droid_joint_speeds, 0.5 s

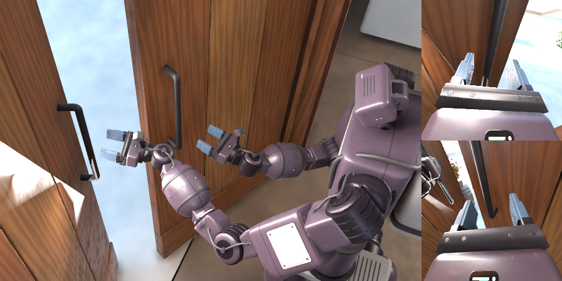R joints 10 3 -37 102 -83 -47 -103, 563 -42 1005, 98 -12 18, -13 -99 2, 64. L joints 41 15 -23 74 -61 -44 -98, 802 177 1096, 95 25 17, 26 -97 1, 64. Torso joints 294. Camera 202 882 2219, 22 -59 -78, -92 -39 3

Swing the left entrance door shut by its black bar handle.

[0.00, 0.00, 0.00, 0.00, 0.00, 0.00, 0.00, 0.32, 0.33, 0.00, 0.02, -0.58, -0.13, 0.18, 0.32, 0.32, 0.000]
